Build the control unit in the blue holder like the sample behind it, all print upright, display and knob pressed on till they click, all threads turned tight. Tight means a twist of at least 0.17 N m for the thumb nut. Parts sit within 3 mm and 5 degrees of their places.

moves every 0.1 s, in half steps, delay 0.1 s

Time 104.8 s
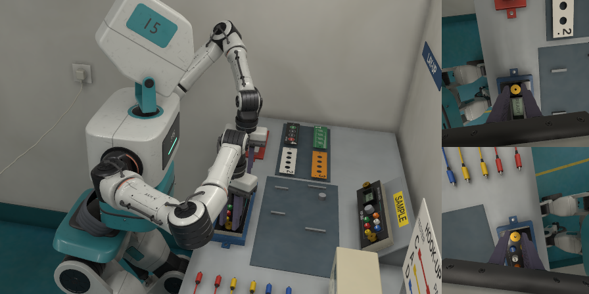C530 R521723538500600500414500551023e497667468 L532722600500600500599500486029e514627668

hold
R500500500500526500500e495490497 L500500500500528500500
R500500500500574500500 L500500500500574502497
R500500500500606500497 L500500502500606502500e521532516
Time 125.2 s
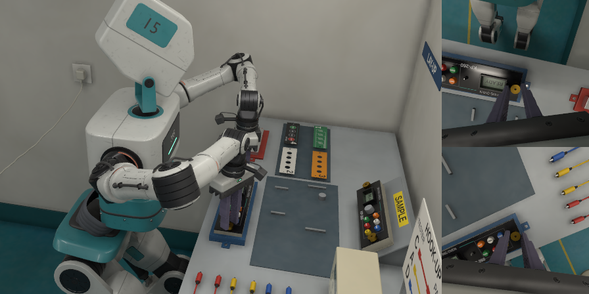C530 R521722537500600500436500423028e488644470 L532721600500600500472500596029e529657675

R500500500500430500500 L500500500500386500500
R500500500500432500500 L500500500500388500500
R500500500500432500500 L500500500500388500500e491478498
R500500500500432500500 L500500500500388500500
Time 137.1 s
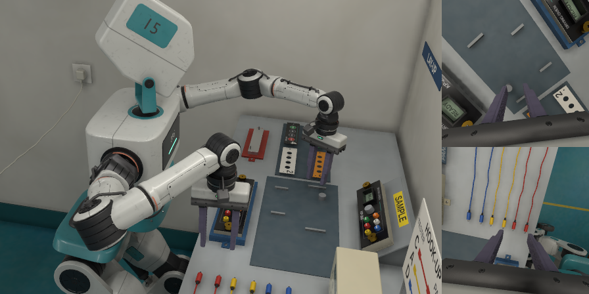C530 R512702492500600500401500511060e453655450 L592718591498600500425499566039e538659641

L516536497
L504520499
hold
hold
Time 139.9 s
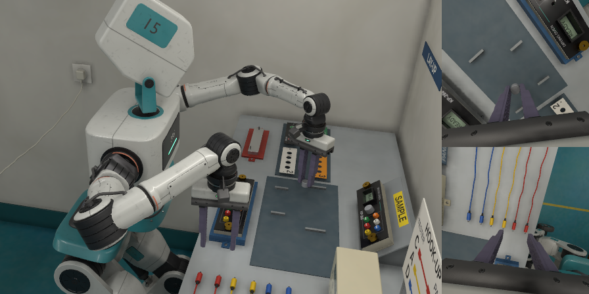C530 R512702492500600500401500511060e453655450 L578715584501600500425501566023e536655647

L393502463e495486505
L393502463e495486497
L393500463e494482489
L393500463
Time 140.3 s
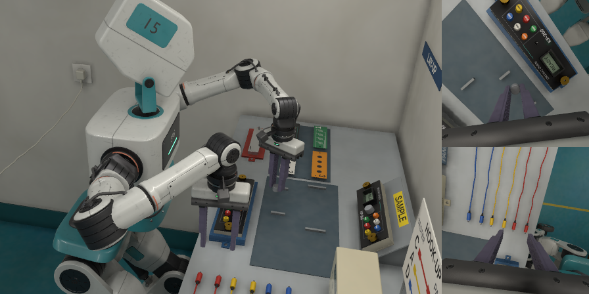C530 R512702491500600500401500511060e453655450 L554715576501600500425501566023e535652649

L396502464
L406502466
L420502472
L444506482
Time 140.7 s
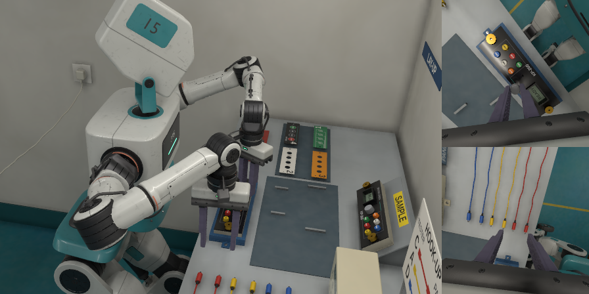C530 R512702491500600500401500511060e453655450 L532715568501600500425501566023e534648643

L468508490e497494486
L487506494e497494492
hold
hold
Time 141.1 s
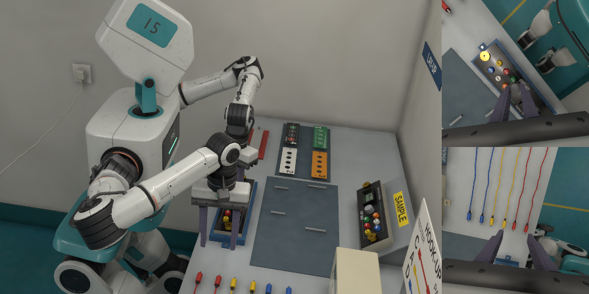C530 R512702491500600500401500511060e453655450 L523717565500600500425500566023e533647640

hold
L513504514
L523510524
L517512517
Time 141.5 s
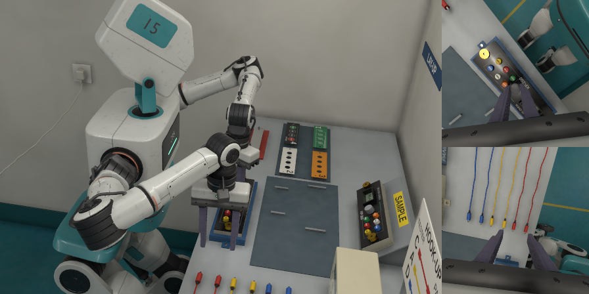C530 R512702491500600500401500511060e453655450 L525717567500600500425500566023e533647641

L507512505
L500514500
L500514500
L500514500
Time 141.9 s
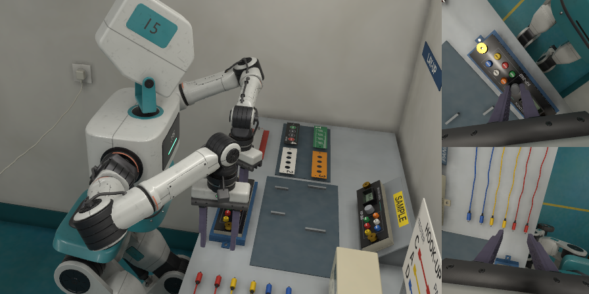C530 R512702491500600500401500511060e453655450 L527720569500600500425500566023e534649644

L500514500
hold
hold
L500508500
L500514500
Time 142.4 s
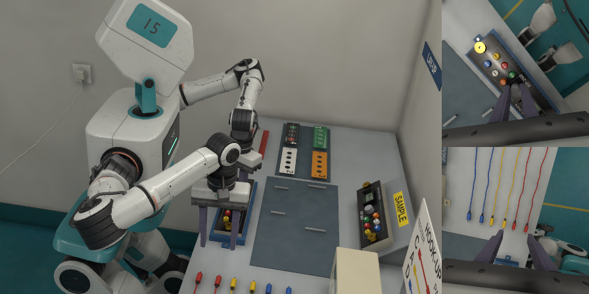C530 R512702491500600500401500511060e453655450 L527722569500600500425500566023e535650643

L500518500
L500524500
L500528500
L500530500
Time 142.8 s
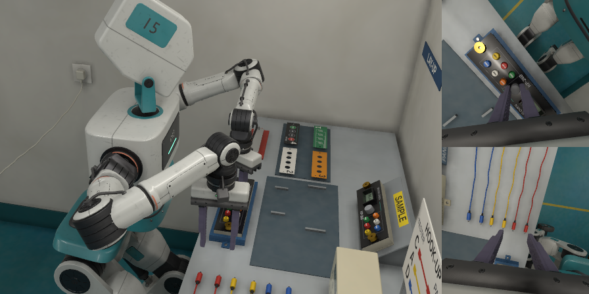C530 R512702492500600500401500511060e453655450 L527722569501600500425501566023e535650643

L500530500
hold
hold
hold
L502516500
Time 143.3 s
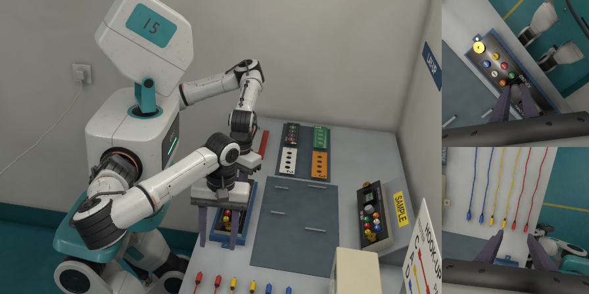C530 R512702492500600500401500511060e453655450 L527723569501600500425501566023e535651643

L500506500
L500500500
L500494500
hold
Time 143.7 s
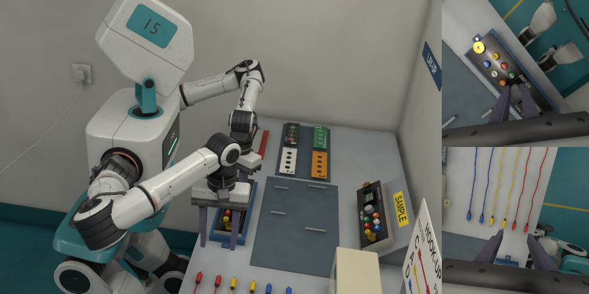C530 R512702491500600500401500511060e453655450 L527723569500600500425500566023e535651643

hold
L502496500
hold
L502502500
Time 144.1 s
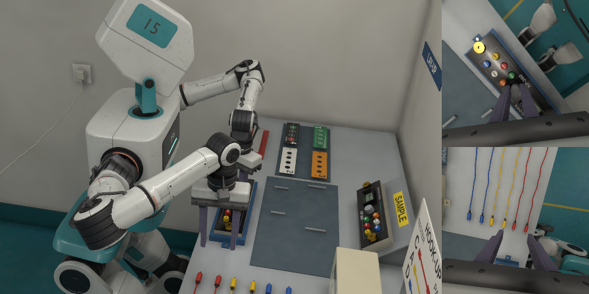C530 R512702491500600500401500511060e453655450 L527723569500600500425500566023e535651644

L500506500502500500510e499496496
L500506500502500500508e498492498
Le500498500
hold
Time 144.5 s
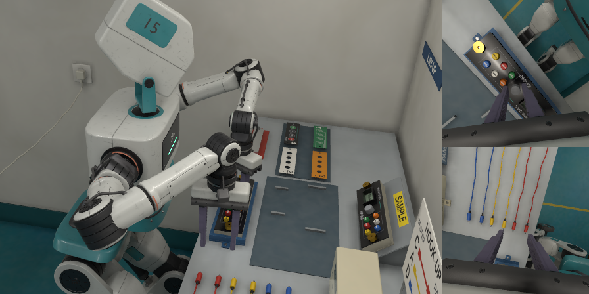C530 R512702491500600500401500511060e453655450 L527724569500600500425500566033e535650643

L500498500
L500486500
L499468504
L499442518
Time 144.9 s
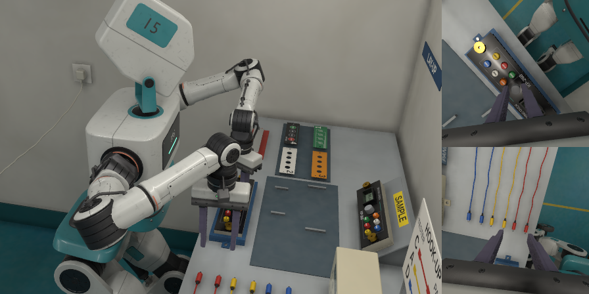C530 R512702491500600500401500511060e453655450 L527721569500600500425500566031e535650643

L501422538500500500539
L501424571e477470573
L500436598e473480596
L501448604e471492599
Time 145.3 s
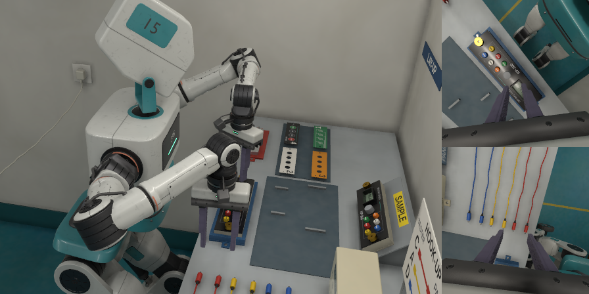C530 R512702491500600500401500511060e453655450 L527706580500600500425500566031e531644653

L501456593e471498587
L500470567
L500482543
L502492520
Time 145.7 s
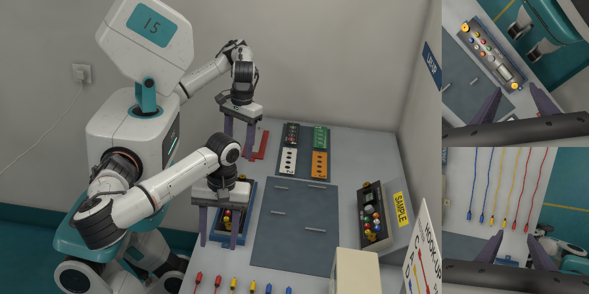C530 R512702492500600500401500511060e453655450 L527697598500600499425501566070e525644671

hold
hold
L500500498500500500500
L500500500
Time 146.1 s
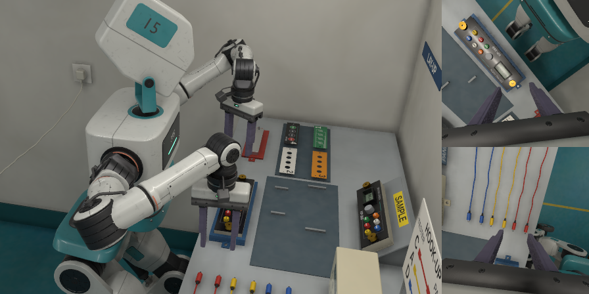C530 R512702491500600500401500511060e453655450 L527697600500600500425500566070e525644673

hold
hold
hold
hold
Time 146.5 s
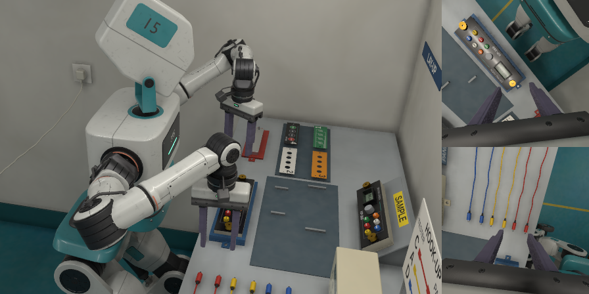C530 R512702491500600500401500511060e453655450 L527697600500600500425500566070e525644673

hold
hold
hold
hold
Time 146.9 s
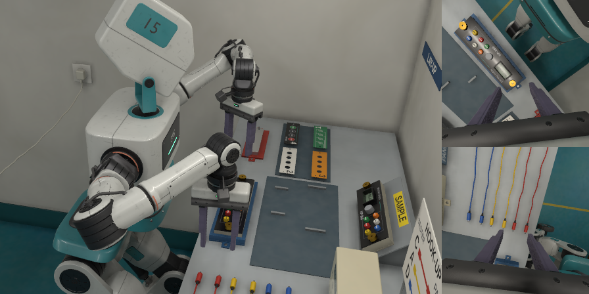C530 R512702491500600500401500511060e453655450 L527697600500600500425500566070e525644673

done
